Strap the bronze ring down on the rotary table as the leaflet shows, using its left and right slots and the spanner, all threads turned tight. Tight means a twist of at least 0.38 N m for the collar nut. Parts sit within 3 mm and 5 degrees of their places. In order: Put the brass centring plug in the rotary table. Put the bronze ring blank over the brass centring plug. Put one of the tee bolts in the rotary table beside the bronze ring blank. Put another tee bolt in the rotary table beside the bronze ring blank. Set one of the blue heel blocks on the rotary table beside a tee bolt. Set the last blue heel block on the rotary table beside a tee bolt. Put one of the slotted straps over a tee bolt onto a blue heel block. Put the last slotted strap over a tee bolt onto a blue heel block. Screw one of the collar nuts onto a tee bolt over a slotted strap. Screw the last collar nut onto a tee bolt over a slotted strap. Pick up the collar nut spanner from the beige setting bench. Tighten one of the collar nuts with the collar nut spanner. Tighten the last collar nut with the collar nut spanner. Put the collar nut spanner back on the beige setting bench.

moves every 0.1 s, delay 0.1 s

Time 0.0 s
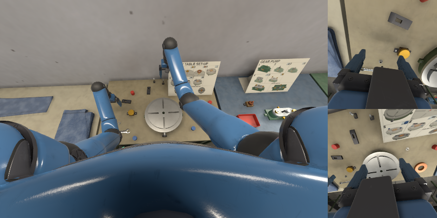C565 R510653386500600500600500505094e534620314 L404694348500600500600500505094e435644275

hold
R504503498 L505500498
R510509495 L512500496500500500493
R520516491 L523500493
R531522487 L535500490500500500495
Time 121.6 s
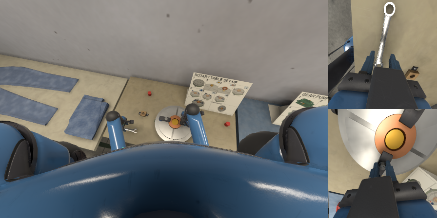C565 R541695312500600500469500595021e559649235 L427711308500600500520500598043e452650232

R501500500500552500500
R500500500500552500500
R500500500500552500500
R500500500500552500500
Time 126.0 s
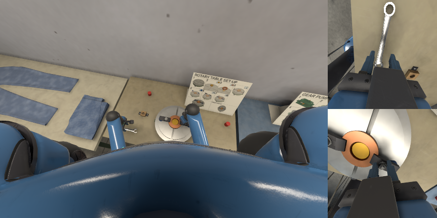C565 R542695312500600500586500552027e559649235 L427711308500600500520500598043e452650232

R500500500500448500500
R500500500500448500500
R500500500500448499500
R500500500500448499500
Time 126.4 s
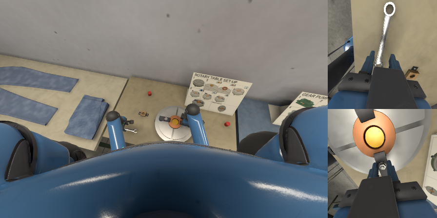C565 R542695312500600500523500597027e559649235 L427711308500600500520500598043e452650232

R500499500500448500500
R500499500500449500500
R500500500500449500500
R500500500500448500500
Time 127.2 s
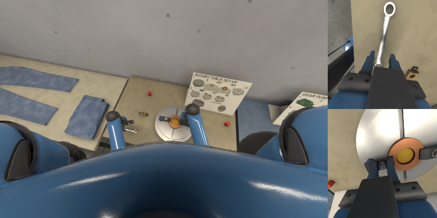C565 R542695312500600500402500521027e559649235 L427711308500600500520500598043e452650232

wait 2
R500500500500500500500
hold
R500500499500500500473
hold
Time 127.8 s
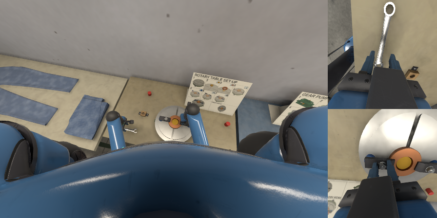C565 R542695312500600500400500494027e559649235 L427711308500600500520500598043e452650232

R500500500
hold
hold
hold
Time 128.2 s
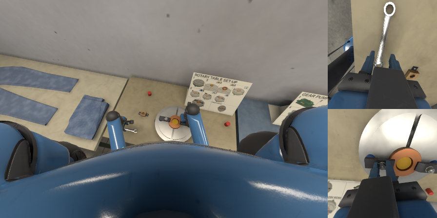C565 R542695312500600500400500494022e559649235 L427711308500600500520500598043e452650232

R500500500500504500500
R500500500500522500500
R500500500500542500500
R500500500500550500500
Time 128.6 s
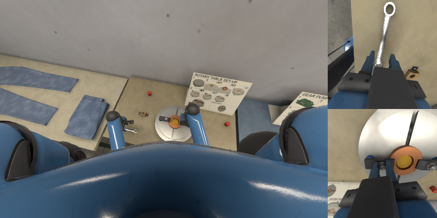C565 R542695312500600500400500509022e559649235 L427711308500600500520500598043e452650232

R500500500500551500500
R500500500500552500500
R500500500500552500500
R500500500500552500500
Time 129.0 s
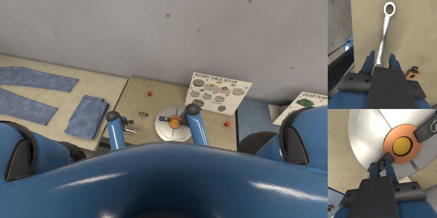C565 R542695312500600500435500576022e559649235 L427711308500600500520500598043e452650232

R500500500500552500500
R500500500500552500500
R500500500500552500500
R500500500500552500500
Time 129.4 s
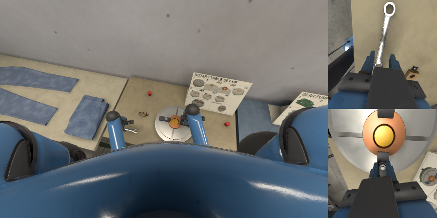C565 R542696312500600500510500600022e559649235 L427711308500600500520500598043e452650232

R500500500500551500500
R500500500500551500500
R500500500500552500500
R500500500500552500500
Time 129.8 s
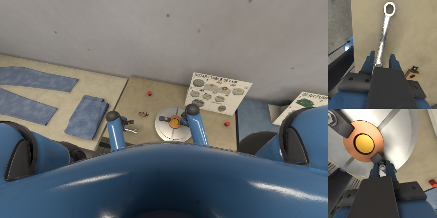C565 R542696312500600500577500563022e559649235 L427711308500600500520500598043e452650232

R500500500500552500500
R500500500500552500500
R500500500500552500500
R500500500501552500500
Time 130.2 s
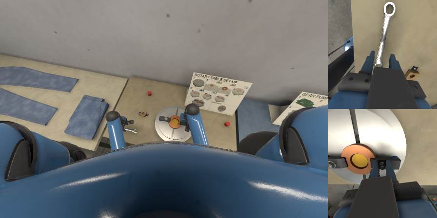C565 R542696312500600500599500489022e559649235 L427711308500600500520500598043e452650232

R500500500501552500500
R500500500500552500500
R500500500500552501500
R500500500500552500500
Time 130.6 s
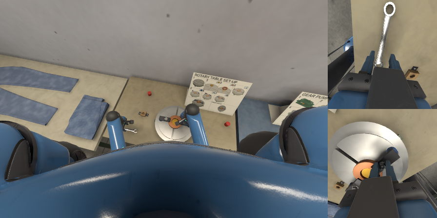C565 R542696312501600500561500421022e559649235 L427711308500600500520500598043e452650232

R500500500500552500500 L500501500
R500500500500552500500 L499507499
R500500500500552500500 L499514499500499500493
R500500500500552500500 L499520499
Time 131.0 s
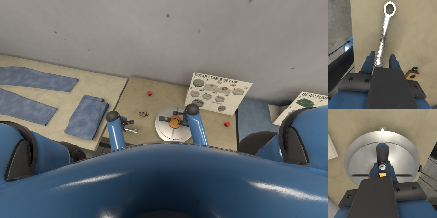C565 R542696312500600500486500401022e559649235 L426712307500600500520500598043e452650232

R500500500501552500500 L499522499501500500489
R500500500501551500500 L500517499
R500500500500548500500 L500510500500500501500
R500500500500530500500 L500505500
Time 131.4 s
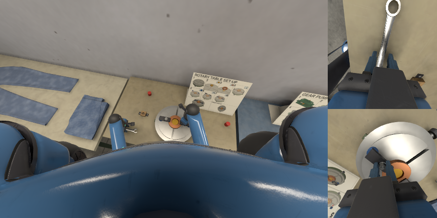C565 R542696312500600500420500440022e559649235 L426721307500600500519500598032e452650232

R500500500500511500500
hold
hold
R500500500500500500513 L500501500500500500468
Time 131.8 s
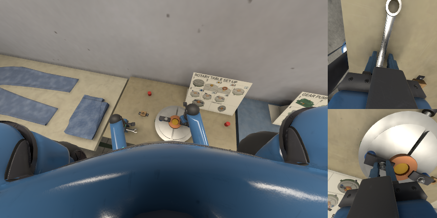C565 R541696312500600500407500464022e559649235 L426722307500600500519500598032e452650232

hold
hold
hold
hold
R500500500
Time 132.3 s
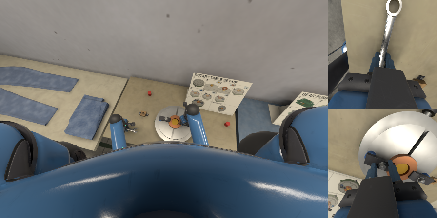C565 R541696312500600500407500464035e559649235 L426722307500600500519500598018e452650233

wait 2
R500492501500498500500 L500492500
R503483500500495500506 L501480501
R513482499500485500500 L506466502
R524485498500475500516 L513457503500501499500
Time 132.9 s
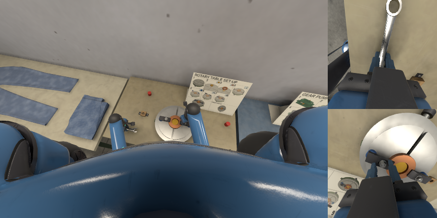C565 R542692312500600500408500460035e559649235 L426718307499600500519500598018e452650232

R535489496500467500500 L524458507
R541492496500462500500 L533463510
R543494496499461499510 L538470512499501500500
R544497497500461499500 L542478513
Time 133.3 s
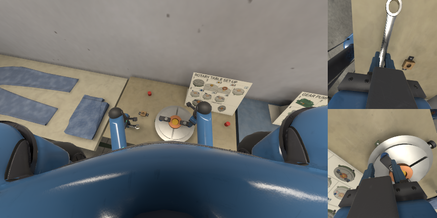C565 R556687311499600501437500423051e555649234 L436700310500600501520499598018e450650232

R544498497500460499510 L545483515500501499500
R544499497500460499500 L547488515
R544499496500460499500 L548492514500501499500
R545500496500460499509 L547495514
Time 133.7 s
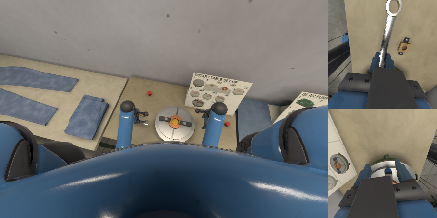C565 R575686309499600500492500400071e551650236 L455692316500600500521500598018e447650238

R546502496499459499500 L543498513500501499500
R546502496499458499508 L539500512
R545503497500459499500 L535502511
R544505497500460499505 L529504509500501499500
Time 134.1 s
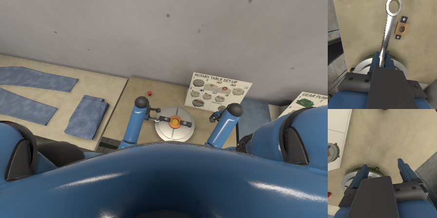C565 R595686307499600500552500415088e552650244 L474691322500600500523500597018e449650248

R537507497500466499500 L518506505
R529507497500473499500 L507508502
R518507498500481499500 L501506501
R510507500500488499500
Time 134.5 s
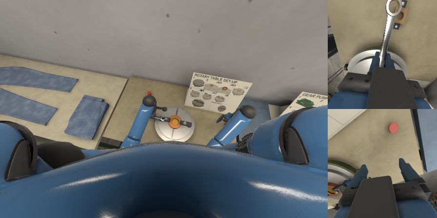C565 R611689305499600500588501452093e557651251 L482694324501600500524500597018e451650252

R504505500500494499500
hold
hold
hold
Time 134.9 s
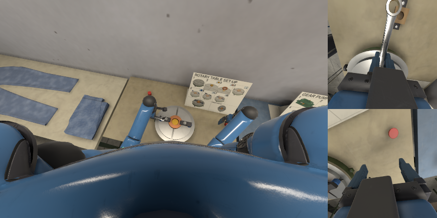C565 R614691306500600500593500462093e558650252 L483695324501600500524500597018e451650252

L502500500500501500500
L504500500500502500500
L505500500
L506499500
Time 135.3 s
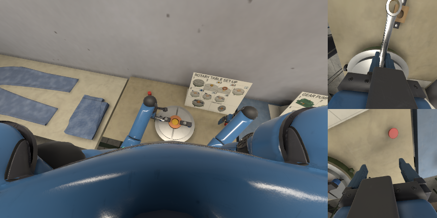C565 R614691306500600500592500462093e558650252 L483695324501600500525500597018e451650252

L507499501
L508499501
L508499501
L506500501
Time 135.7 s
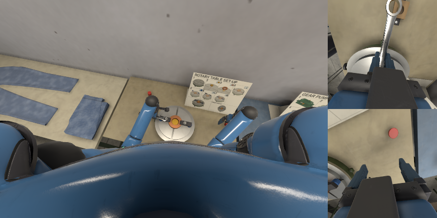C565 R614691306500600500592500462093e558650252 L486695324501600500526500597018e452650253

L503500501
hold
hold
L501499505501506500500
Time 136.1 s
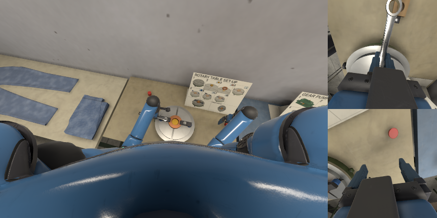C565 R614691306500600500592500462093e558650252 L488695324501600500526500597018e453650254

L503499509501513500500
L505499513500520500500
L508499517500526500500
L511499517500529500500
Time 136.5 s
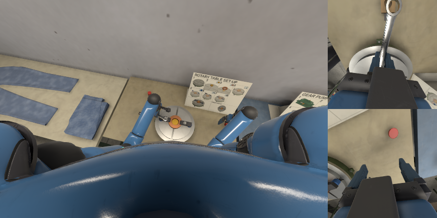C565 R614691306500600500592500462093e558650252 L489695329500600500549500587018e454649257

L512499516500529500500
L514499514500529499500
L515499513500529499500
L517499511501529499500
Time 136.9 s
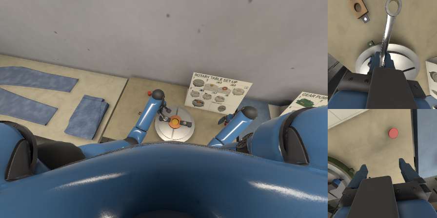C565 R614691306500600500592500462093e558650251 L495695336500600499582501557018e458648265

L518499509501529499500
L518499506500529500500
L519499504500529500500
L519499502500529500500
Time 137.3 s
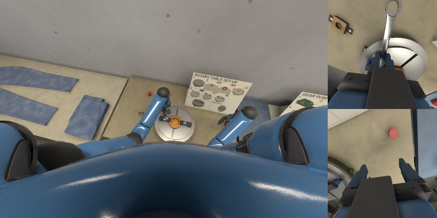C565 R614691306500600500592500462093e558650251 L503695339500600500599500515018e463646270

L520499500500529499500
L520499497500529499500
L519499495500530499500
L518499493499530499500
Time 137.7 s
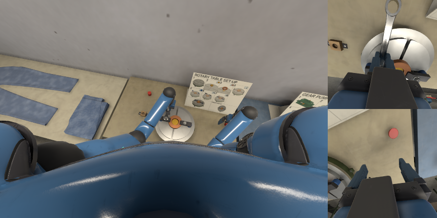C565 R614691306500600500592500462093e558650251 L511695339500600500596500470018e467644272

L518499491499529500500
L517499489500530500500
L515499487500529499500
L511499488499524499500
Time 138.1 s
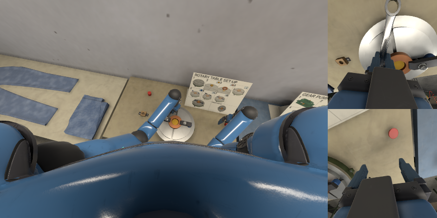C565 R614691306500600500592500462093e558650251 L519695335499600500573501432018e470643272

L507499491499517500500
L503499494499509500500
L501499497
hold
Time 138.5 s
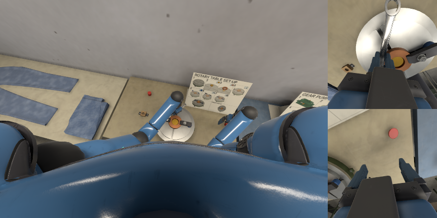C565 R614691306500600500592500462093e558650251 L521695332500600500558500419018e470643271

hold
L499499501499497500500
L499499505499494500500
L502499509500495500500
L506499511
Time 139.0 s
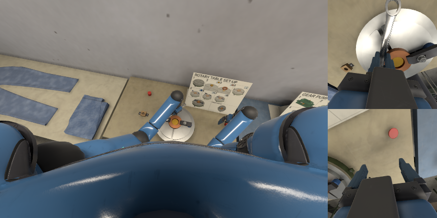C565 R614691306500600500592500462093e558650252 L521695333500600499561500421018e471643272

L506495509
L504490506500498500500
L501491501500491500500
L500494497501483500500
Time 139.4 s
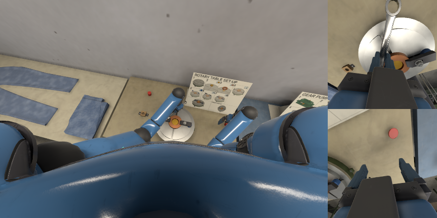C565 R614691306500600500592500462093e558650251 L524693337500600499563500423018e473641275

L500496494501472500500
L500498492500463500500
L500499491500457500500
L501500491500454500500
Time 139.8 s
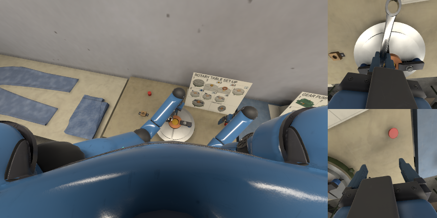C565 R614691306500600500592500462093e558650252 L524691335500600500589500454018e473642274

L501500491500454499500
L500500491500455499500
L499501491500460500500
L500502493499465500500
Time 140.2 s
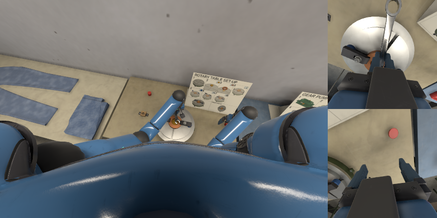C565 R614691306500600500592500462093e558650251 L524692331500600500597500523018e471643271

L500502496500472500500
L500503497500479500500
L500505498500488500500
L500507499500495500500
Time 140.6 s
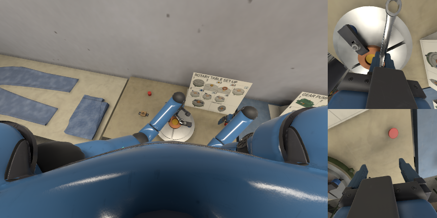C565 R614691306500600500592500462093e558650251 L524693329500600500578500562018e471644270

hold
L500501500
hold
hold
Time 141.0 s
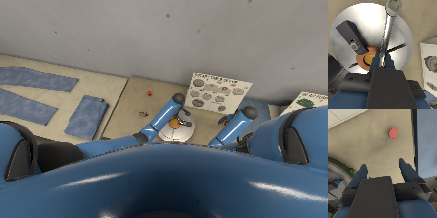C565 R614691306500600500592500462093e558650251 L524695329500600500576500566018e471644269

L502499499
L504499498
L504500498
L504500497
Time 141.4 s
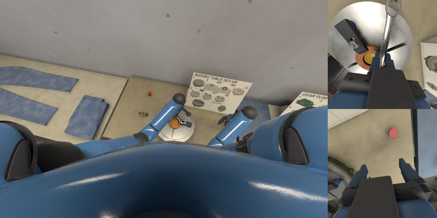C565 R614691306500600500592500462093e558650251 L525695328500600500576500565018e471644269

L506499497
L506499496
L506499497
L505499497
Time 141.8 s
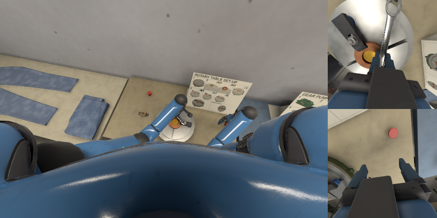C565 R614691306500600500592500462093e558650252 L527695327500600500576500565018e472644269

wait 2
L500499500
hold
L501499501500501500500
L504499503500506500500
